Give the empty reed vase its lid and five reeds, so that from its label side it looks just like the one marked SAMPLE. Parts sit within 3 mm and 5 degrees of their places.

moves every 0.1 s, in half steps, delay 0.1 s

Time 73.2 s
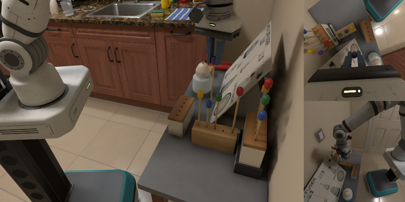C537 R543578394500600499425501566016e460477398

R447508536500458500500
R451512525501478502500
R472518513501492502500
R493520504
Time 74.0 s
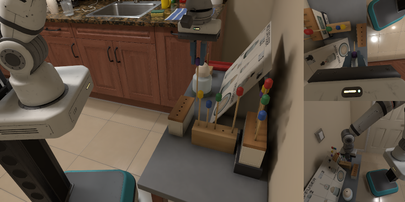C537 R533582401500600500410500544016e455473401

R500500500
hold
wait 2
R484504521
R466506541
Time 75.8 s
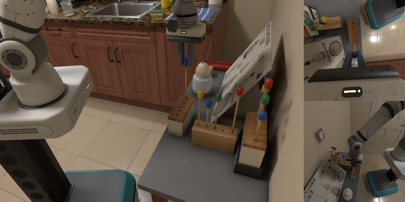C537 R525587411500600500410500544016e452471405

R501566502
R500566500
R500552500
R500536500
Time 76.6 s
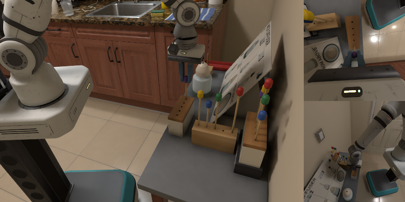C537 R525603411500600500410500544016e461477406

R500502500
hold
R499504498
R499502498500500500514
R500502500
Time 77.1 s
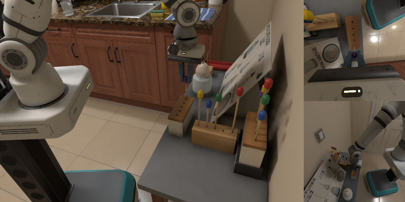C537 R525604411500600500410500544016e461477406

hold
hold
R499496498500500500506
R499474493500508500500
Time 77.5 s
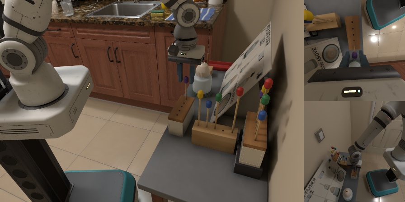C537 R525604411500600500410500544030e461478406

R501452486500520500500
R505448475500542500500
R506460466500562500500
R508472462500572500500
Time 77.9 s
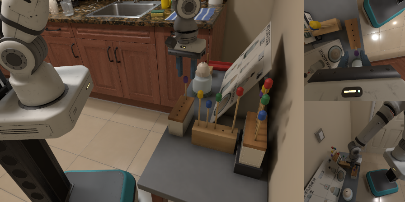C537 R526597408500600500418500557036e457475404

R508476462500574500500
R506478464500572500500
R507480465500572500500
R507482465500574500500
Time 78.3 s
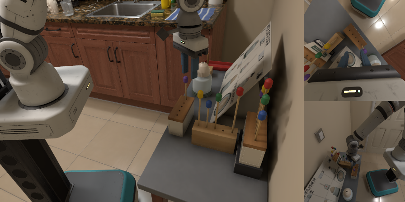C537 R527591401500600500457500590036e455473401

R508482462500574500500
R508482460500572500500
R507480455500570500500
R509478445500560500500
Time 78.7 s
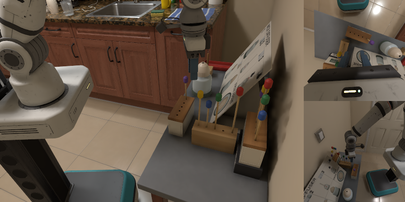C537 R528587393500600499508500600036e454472398

R511476439500544500500
R512478443500524500500
R508484457
R504490476
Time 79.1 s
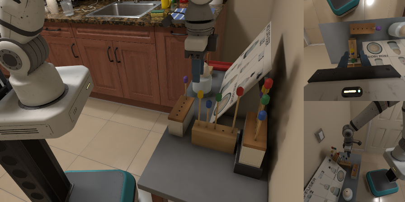C537 R530583381500600500540500592036e454472393

R501496492500500500500
hold
hold
R500528500
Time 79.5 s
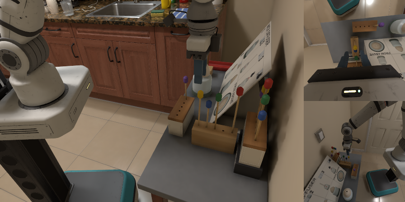C537 R531582378500600500540500591036e453473392

R500556500
R500568500
R500560500
R500544500
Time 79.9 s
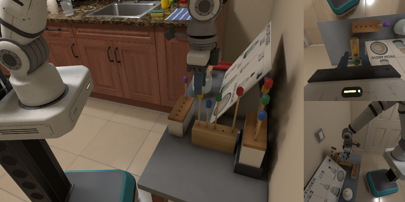C537 R531592378500600500540500591036e458475391

R500528500
R500512500
hold
hold
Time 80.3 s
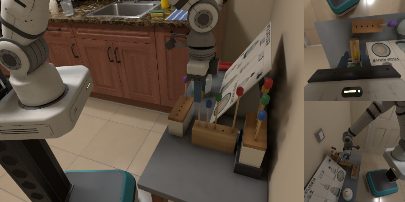C537 R531597378500600500540500591036e461478391

R500500500
R500500500500500500464
hold
hold
hold
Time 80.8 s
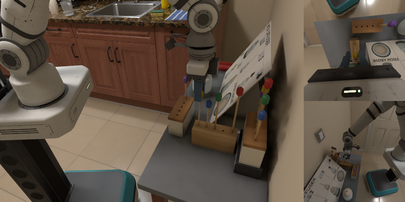C537 R531598378500600500540500592022e461478391

hold
hold
R500494500
R500468500
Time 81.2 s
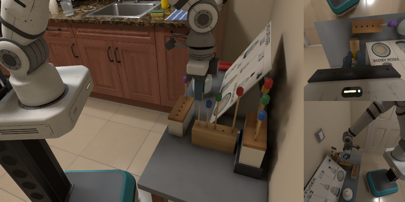C537 R531597378500600500540500591016e461478391

R500438500
R498414501
R498410501500496500500
R500426500500482500500
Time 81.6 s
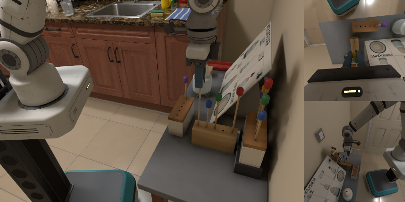C537 R531584378500600500540500592016e456474392

R498448501500464500500
R499466506500448500500
R498474510498438501500
R497480513498434501500
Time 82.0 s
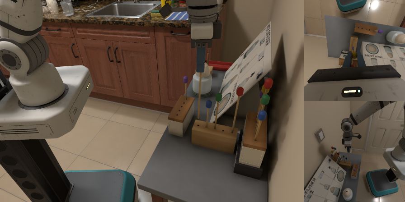C537 R531574379501600500513500599016e450471393

R496484514500434500500
R497488515500432500500
R497492518500432500500
R497496521500432500500
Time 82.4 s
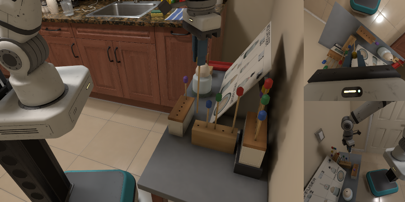C537 R530571382500600500465501594016e448469394

R495498519500434500500
R495498519500434500500
R495500522500434500500
R496504529500440500500
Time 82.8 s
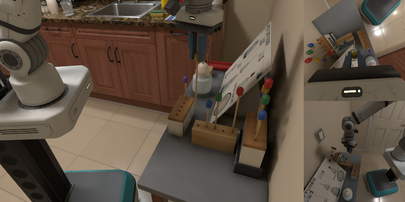C537 R529570386500600500426500567016e447469396

R494510531500452500500
R495516522500472500500
R496520511
R498516504
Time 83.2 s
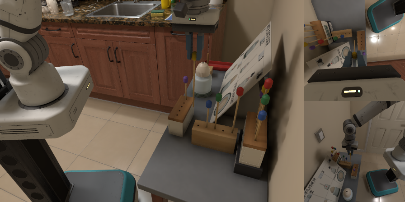C537 R529573392500600500410500543016e447469397

hold
hold
hold
hold
R489502527
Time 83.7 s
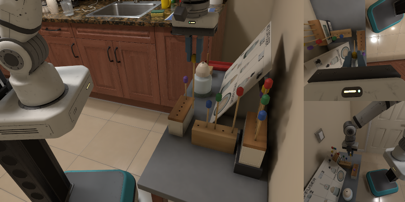C537 R529575392500600500410500543016e448469398

R477504553
R470506567
R473510559
R482514538
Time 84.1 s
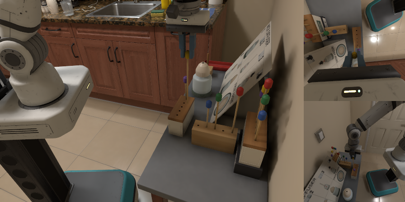C537 R524576402500600500410501543016e445468401

R491516518
R497514505500500500500
R500514500
hold
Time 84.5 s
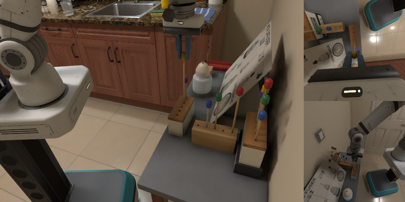C537 R523579406500600500410500543016e445468403

hold
hold
hold
R500524500
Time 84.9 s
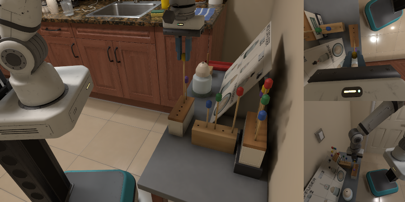C537 R523579406500600500410500543016e446468403

R499548498502500499500
R499566498
R499566498
R497554500
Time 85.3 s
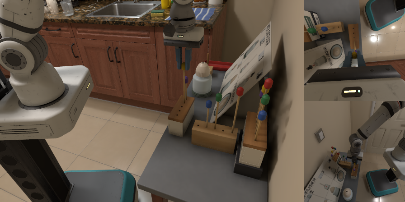C537 R523589406501600500410500543016e450470403

R499536498
hold
R500504500
hold
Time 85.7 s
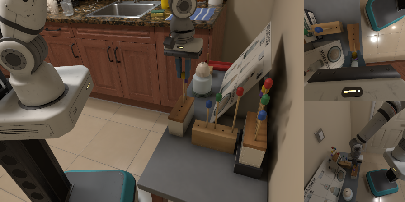C537 R522596405501600500410501543016e455473403

hold
R500500500
R500502500
hold
R500504500500500500514
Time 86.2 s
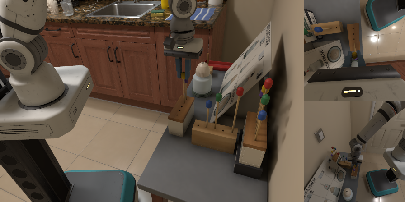C537 R523596406501600500410501543016e455473403

hold
hold
hold
R500496500500500500506
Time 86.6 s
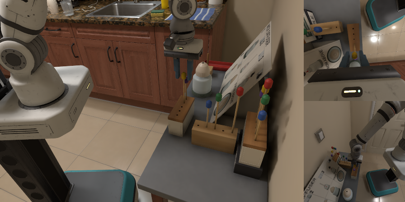C537 R523597406501600500410501543030e455473403

R503474497500502500500
R509452489500510500500
R522446474500532500500
R533456462500554500500
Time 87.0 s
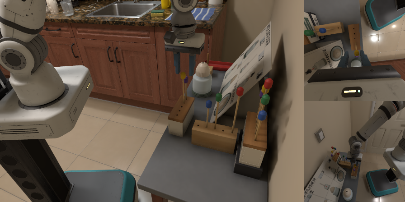C537 R524590404501600500412501548036e453472402

R539472457500566500500
R538480458500568500500
R535484461500568500500
R533486462500568500500
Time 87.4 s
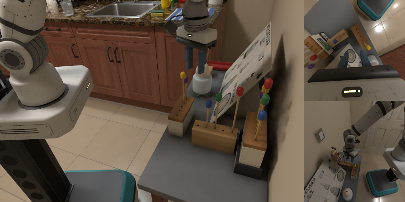C537 R531584395501600500443501582036e454472399

R533490462500568500500
R535490461501568502500
R535490461500568500500
R536492459500568500500
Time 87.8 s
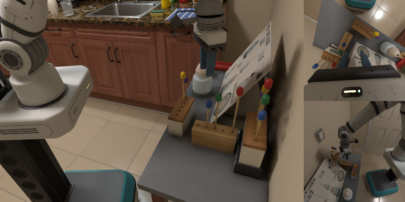C537 R538582387500600500489500599036e458475396

R541492455500568500500
R546492449500566500500
R554494440500546500500
R557496437500524500500
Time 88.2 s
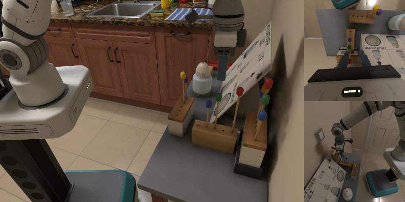C537 R547580377500600500535500594036e464479392

R546504449
R530510467
R513508487
hold
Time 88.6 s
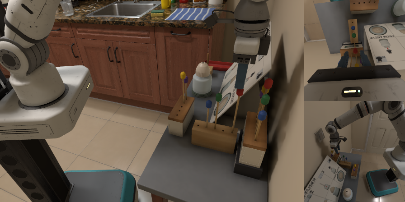C537 R555582368500600500541500591036e471487386

hold
hold
R498522501
R500542500
R500544500
